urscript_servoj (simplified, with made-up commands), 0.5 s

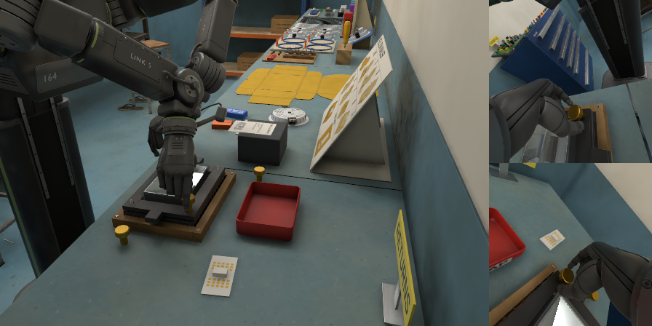R joints 107 14 -130 95 79 -81 140, 541 -125 77, 0 0 -100, 50 -87 0, 21, tips 12 16 104, 13 62 105, 6 36 62, -8 34 56, -18 33 50. L joints 112 17 -135 103 -23 43 82, 382 11 77, 0 0 -100, 69 72 0, 21, tips 13 -16 104, 12 -63 105, 5 -36 62, -8 -34 55, -18 -33 50. Torso joints 662. Base. Camera 929 -600 473, -43 77 -47, 87 49 -1
right: servoj([1.8754, 0.2519, -2.2614, 1.6536, 1.3793, -1.4192, 2.4411])
right: rq_move(190)
right: set_thumb([0.012, 0.016, 0.104])
right: set_index([0.013, 0.062, 0.105])
right: set_middle([0.006, 0.036, 0.062])
right: set_ring([-0.008, 0.034, 0.056])
right: set_little([-0.018, 0.033, 0.050])
left: servoj([1.9561, 0.2981, -2.3501, 1.8008, -0.4001, 0.7572, 1.4248])
left: rq_move(189)
left: set_thumb([0.013, -0.016, 0.104])
left: set_index([0.012, -0.063, 0.105])
left: set_middle([0.005, -0.036, 0.062])
left: set_ring([-0.008, -0.034, 0.055])
left: set_little([-0.018, -0.033, 0.050])
set_torso([0.662])
set_base([0.000, 0.000, 0.0000])

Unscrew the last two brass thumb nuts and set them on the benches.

right: servoj([1.9051, 0.2408, -2.3030, 1.6718, 1.3846, -1.3680, 2.4253])
right: rq_move(226)
right: set_thumb([0.012, 0.024, 0.104])
right: set_index([0.012, 0.053, 0.106])
right: set_middle([0.006, 0.037, 0.062])
left: servoj([1.9469, 0.3168, -2.3383, 1.8138, -0.4266, 0.7340, 1.4763])
left: rq_move(220)
left: set_thumb([0.013, -0.022, 0.104])
left: set_index([0.012, -0.055, 0.105])
left: set_middle([0.005, -0.037, 0.062])
